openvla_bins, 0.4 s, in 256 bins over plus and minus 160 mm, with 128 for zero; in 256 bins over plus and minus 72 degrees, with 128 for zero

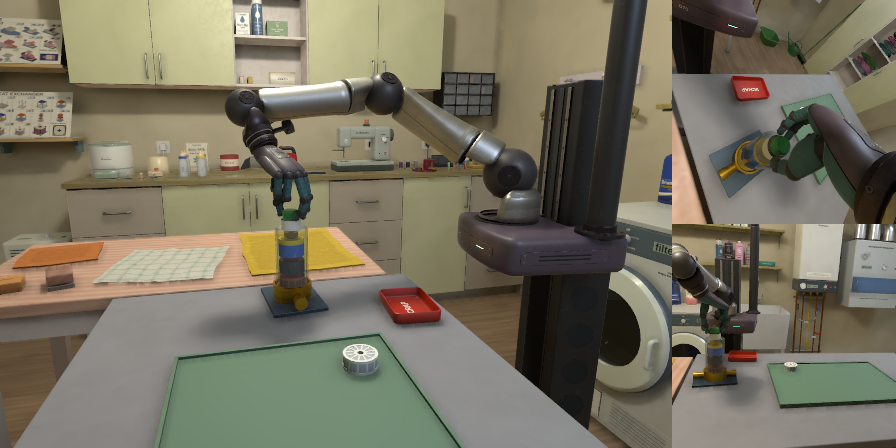R -93 -25 884, 0 97 23, 78 14 -61, 37, tips 15 20 124, 24 72 126, 6 71 126, -10 42 57, -22 40 52. Base. Camera 1187, 0 -97 -22

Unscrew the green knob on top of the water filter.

128 128 128 129 209 146 99 128 129 128 128 127 128 128 127 128 129 126 132 128 128 130 128 128 128
